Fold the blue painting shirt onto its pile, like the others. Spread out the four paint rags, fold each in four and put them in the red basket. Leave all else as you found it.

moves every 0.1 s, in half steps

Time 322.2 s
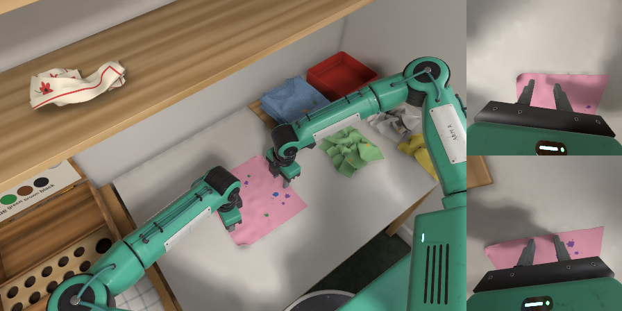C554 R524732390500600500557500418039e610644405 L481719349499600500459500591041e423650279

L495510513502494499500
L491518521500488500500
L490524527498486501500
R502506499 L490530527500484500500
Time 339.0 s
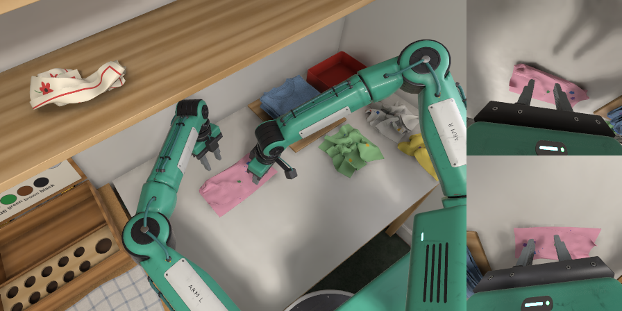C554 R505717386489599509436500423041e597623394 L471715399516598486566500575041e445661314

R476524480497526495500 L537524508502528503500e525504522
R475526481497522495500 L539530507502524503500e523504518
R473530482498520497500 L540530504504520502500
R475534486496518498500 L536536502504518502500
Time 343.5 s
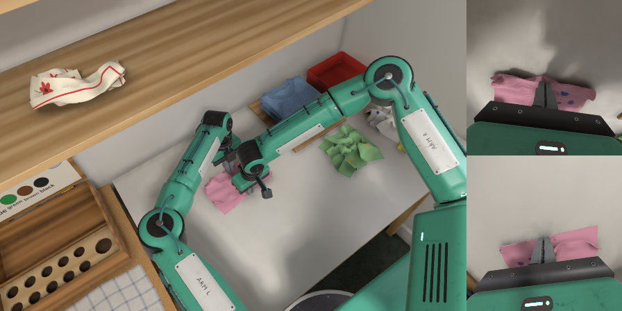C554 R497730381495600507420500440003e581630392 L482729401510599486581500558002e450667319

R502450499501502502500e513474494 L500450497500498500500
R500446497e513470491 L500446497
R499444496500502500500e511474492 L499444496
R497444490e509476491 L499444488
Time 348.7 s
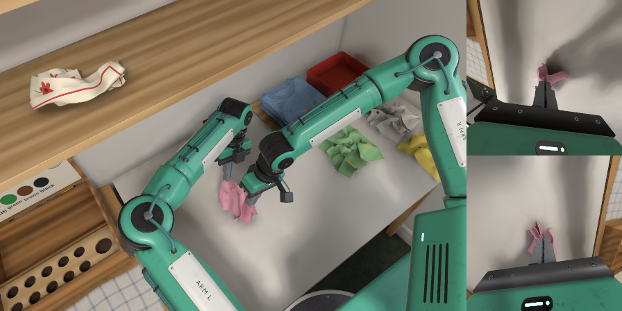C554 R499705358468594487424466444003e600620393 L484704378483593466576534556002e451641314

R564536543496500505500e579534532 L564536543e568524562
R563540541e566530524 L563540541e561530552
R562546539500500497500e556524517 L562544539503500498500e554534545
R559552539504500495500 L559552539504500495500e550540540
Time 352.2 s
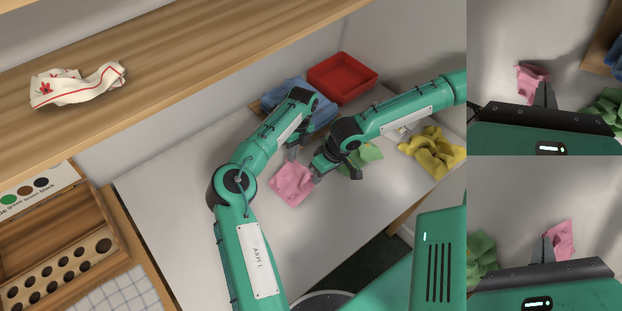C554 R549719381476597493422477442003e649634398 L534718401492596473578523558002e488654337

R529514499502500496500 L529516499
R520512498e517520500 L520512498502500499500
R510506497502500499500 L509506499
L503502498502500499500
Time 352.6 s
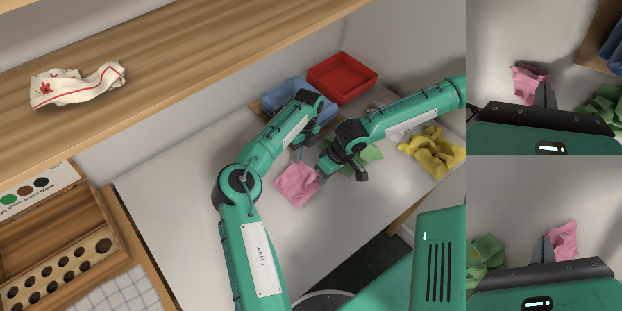C554 R554721382478597495421479442003e653638397 L539720401493596474579521558002e491656338

hold
L498500497
hold
hold
R502506499 L502506499
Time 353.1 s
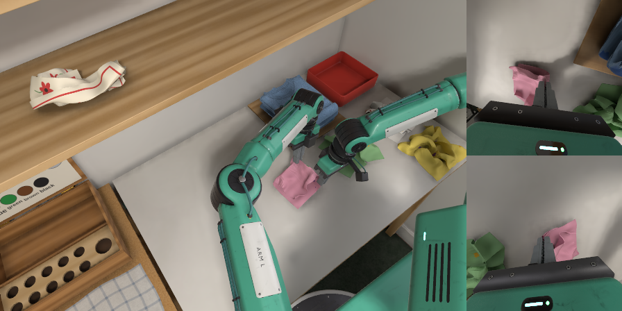C554 R554721382478597495421479442003e653637397 L539720401493596474579521558002e490656338

R504512499502500499500 L504512499502500499500
R508520501 L508520501
R510526503502500496500e505522507 L508524501502500496500
R512528504502500496500e506536508 L511528502
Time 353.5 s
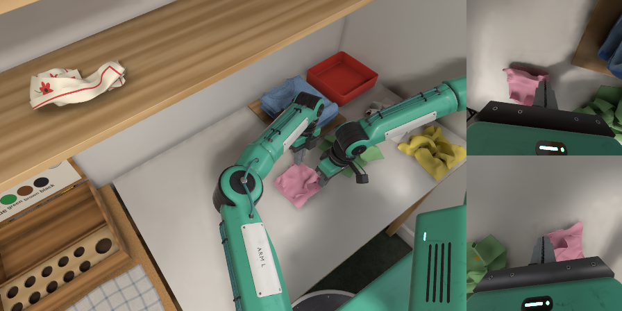C554 R556725382480598496421481442003e653640398 L540724402495597475579519558002e491659339

R510528503 L511526502503500498500
R508522501502500499500 L510522500
R507516500502500499510 L507516500502500499510
R504508499502500499506 L506508501500500497506
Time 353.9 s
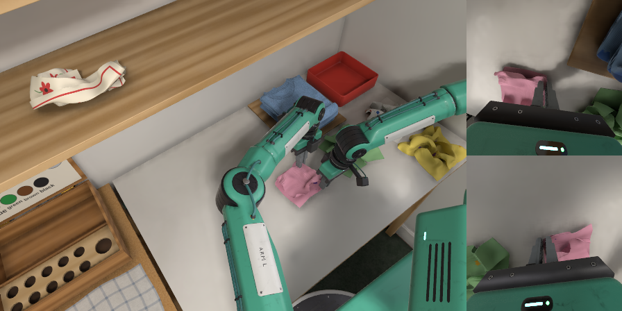C554 R557729383480598496421482442013e655644399 L542728403496597476579518558011e492661339

R506504501502500499514 L504504502502500499516
R508502504 L508502504
R512496506500500500514 L512496506500500500527
R515476504 L511476509e527488503
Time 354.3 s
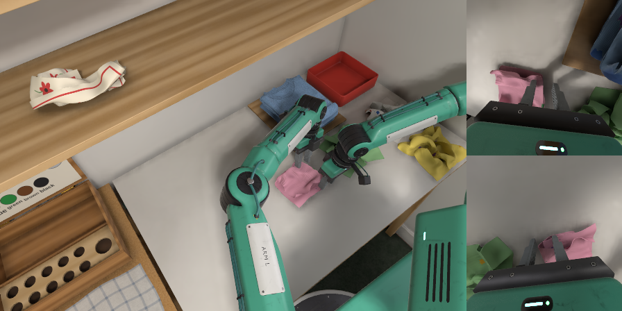C554 R560729385481598497421482442033e657645398 L544728404496597476579518558033e495662340

R514454500500500500505 L507454510500500500505e527474503
R507440493502500499500 L499438506502498499500e512466499
R501440492503500498500 L493434497500496497500e497468495
R499454491505500497500 L480440492501490492500e473470492
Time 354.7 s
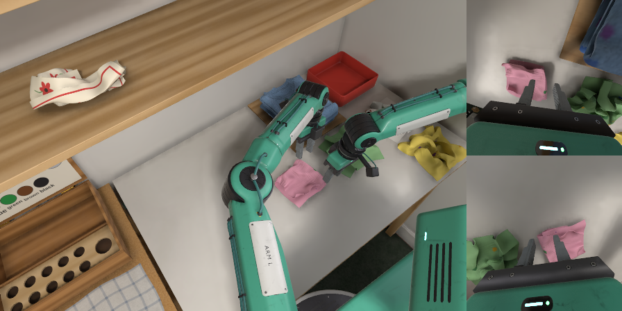C554 R561716384481598498421484441038e661641395 L544715406498597476578516560038e496656340

R500470490507500495500 L469450488502484489500
R501478487508500494500 L453456482502482489500
R500482486509500491503 L442460477501482487500
R501486484509500491500 L433464471501482487500e415484467
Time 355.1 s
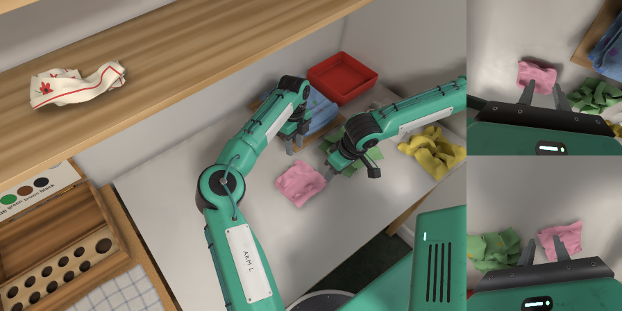C554 R561712382486599504420491441041e659636395 L533705402510597478571509570038e482651335

R502488486508500494500 L427468466501482487500e410486459
R502488489508500494500 L426474464501482487500e412490455
R501490492508500494500 L429478462501482487500e417492451
R500490493507504495500 L433482461502480489500
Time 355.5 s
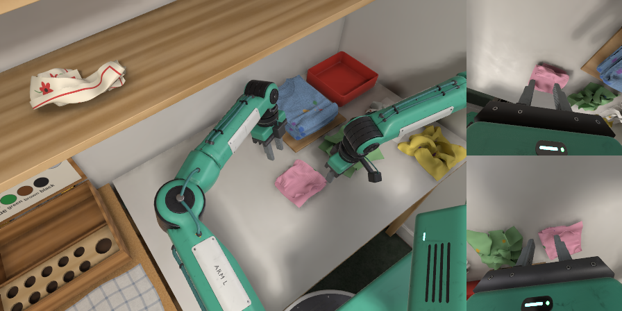C554 R562709380490599509420498441041e655632394 L518700395522596481561502579038e462648325

R501490494505506497500 L440486459500478490500
R500490497503508498500 L441490458499476491500
R502492499502512499500 L444492459498474494500e440500449
R500492500500514500500 L444492459498474494500e442494443
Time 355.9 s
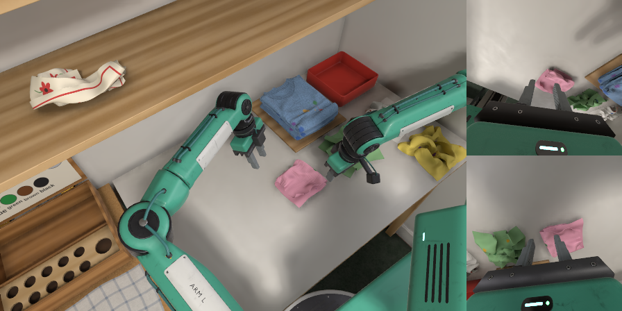C554 R562707380492599512415500447041e654630394 L506697387530594486545499589038e447649313

R499492498500514500500 L443492457498474494500e445498443
R499492498500512500500 L441494458498472494500e446502438
R500492500500512500500 L441494458498472494500e449500435
R503492500500514500500 L441494458498474494500e454500435
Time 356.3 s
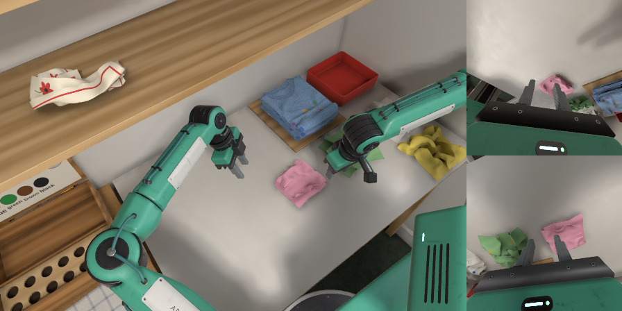C554 R562705380493599512411499455041e654629393 L493696378537593492526498597038e435648300

R503492500502514499503 L440494457498474494500
R500494500502512499500 L440496457498474494500
R500494503500512500500e495486496 L440496457498474494500
R501496504500514500500 L439498455498474494500
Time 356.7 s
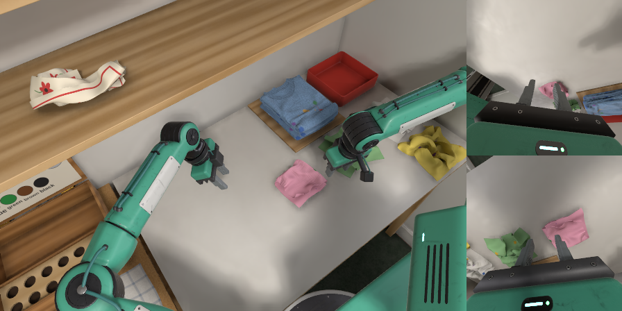C554 R562703381495599513407500464044e653627393 L480694369542591499506498600038e425649285

R502496506500514500500 L439498455498474494500
R502498506500512500500 L443498457498474494500e474504432
R502498506500512500500 L448498461499476496500e479500436
R502498506500510500500 L458500468499482496500e485502452
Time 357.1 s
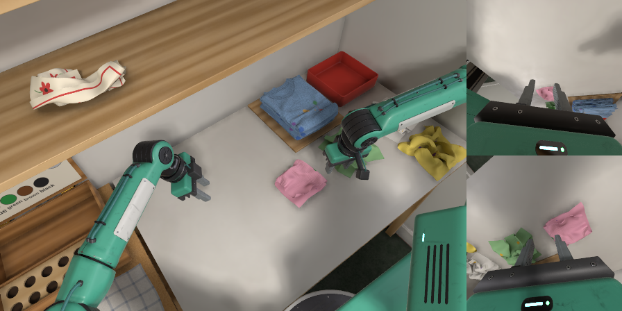C554 R562702382496599514404500472044e653626392 L469694362545589505490499599038e419651269

R502500503500506500500 L471500479500488497500
L486500488499494498500
hold
L502500499500500500500
hold
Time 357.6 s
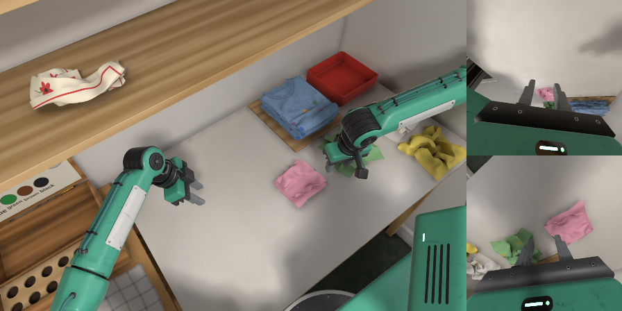C554 R562702383496599514403500475044e653626392 L465694359546588508484500599038e418652264

hold
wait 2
R503500500 L504502499
hold
hold
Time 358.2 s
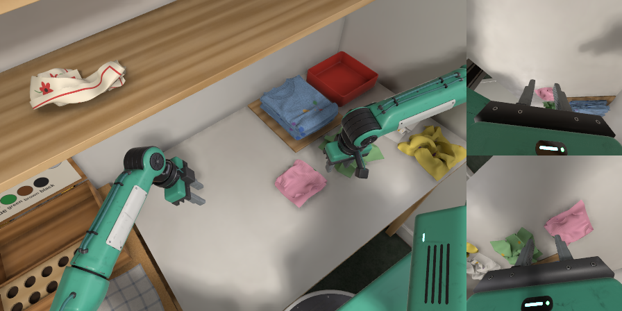C554 R562702383496599514403500475044e654626392 L465694359546588508484500599038e418652264

hold
R497502500500494500500
R492504503500488500500
R486506505499480498500
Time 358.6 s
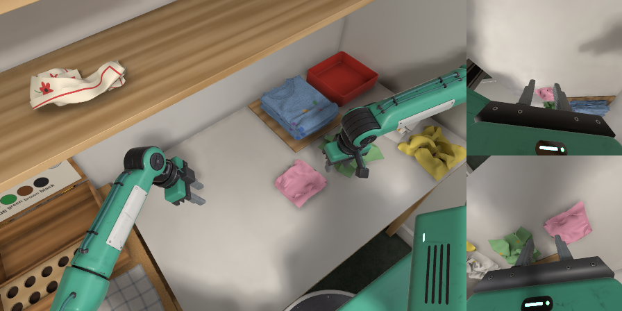C554 R562702384496599513404500471044e653626393 L465694359546588508484500599038e418652264

R483506507499472498500
R481504508499468498500
R480504509499466498500
R479508508497464500500
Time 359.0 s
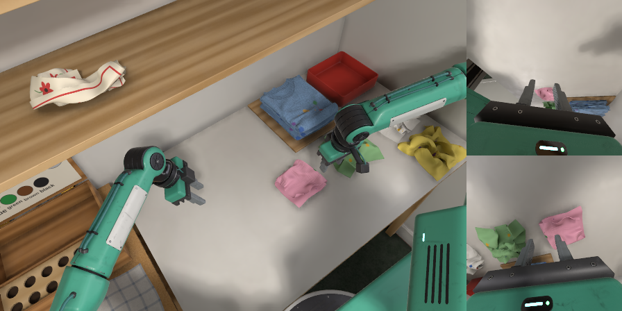C554 R558703386495599511413501450044e650628394 L465694359546588508484500599038e418652264

R479508508497464500500e483504507
R481508508499466498500
R481506508499466498500
R481508508499464498500
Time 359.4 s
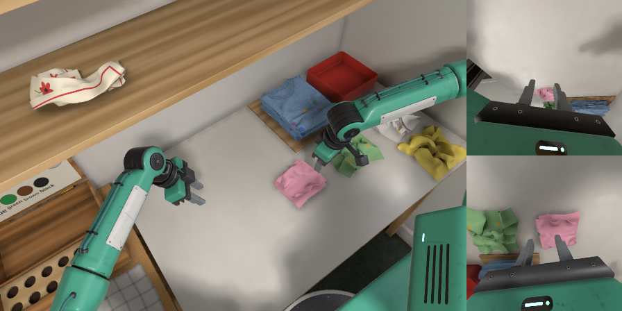C554 R554705387494599508427501431044e647630396 L465694359546588508484500599038e418652264

R481508508499464498500
R483508507499466498500
R483508507499466498500
R483508507497464500500e483506507
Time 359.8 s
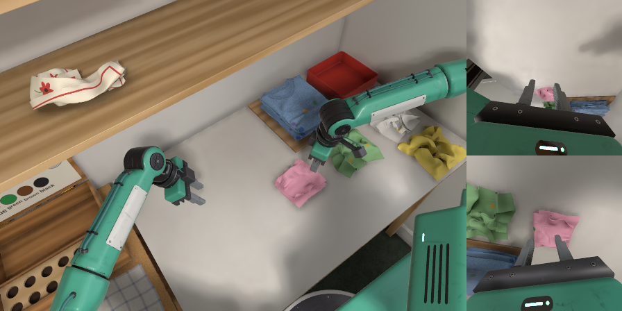C554 R549706390494600505450501413044e643632398 L465694359546588508484500599038e418652264

R485510506497464500500e482504505
R485510506499466498500
R485510506502466499500
R485508506502464499500
